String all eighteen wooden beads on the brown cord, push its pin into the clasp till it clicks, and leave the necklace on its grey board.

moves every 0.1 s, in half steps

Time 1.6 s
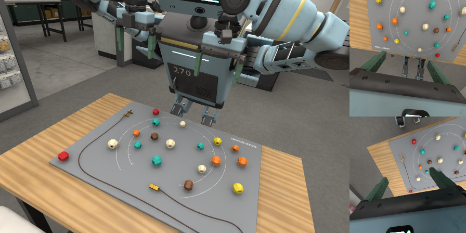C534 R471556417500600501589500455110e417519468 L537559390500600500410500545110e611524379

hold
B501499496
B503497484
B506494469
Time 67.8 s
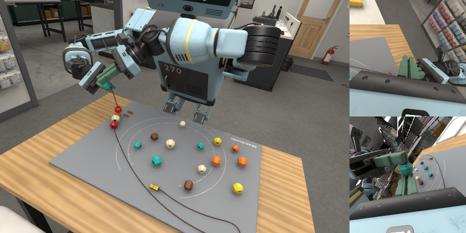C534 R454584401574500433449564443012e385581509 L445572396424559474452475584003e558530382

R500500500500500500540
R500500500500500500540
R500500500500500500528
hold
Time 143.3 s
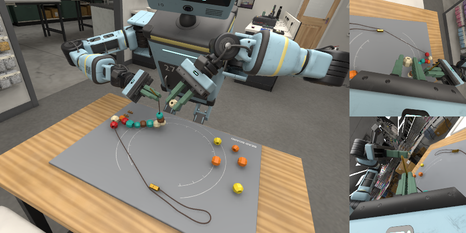C534 R495584394575500433449565443004e392580477 L502574375438575478438470572023e614539384

R509500495 L421442552467522531500e471484491
R505500496 L420454549471518526500e457482486
L432480536481512518500e451492484
L451504518
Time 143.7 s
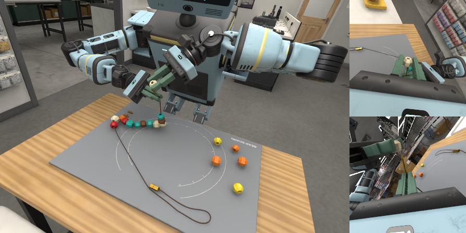C534 R496584393575500433449565443004e393580475 L487567384424560474451475584023e605536381

L472512506
L490506502
hold
hold
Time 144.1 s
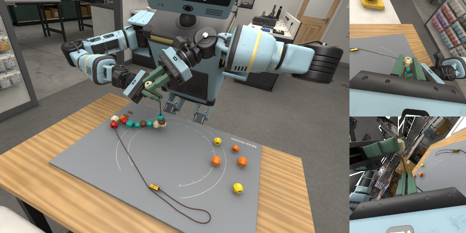C534 R496584393575500433449565443004e393580475 L484568385424559474451475584023e601537380

L496502499
L492504501
L497504503
L502506506
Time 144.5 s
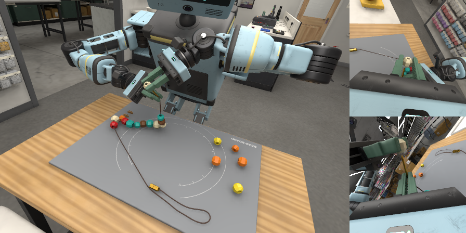C534 R496584393575500433449565443004e393580475 L484568385424559474451475584023e600537380

L507510508
L510516509
L511520513498500501500
L513526517
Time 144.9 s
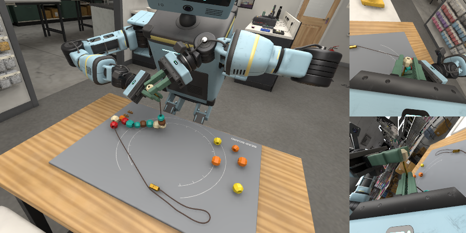C534 R496584393575500433449565443004e393580475 L486572388424559473451475584023e601539379

L510518511
L507512508502500499513
hold
hold
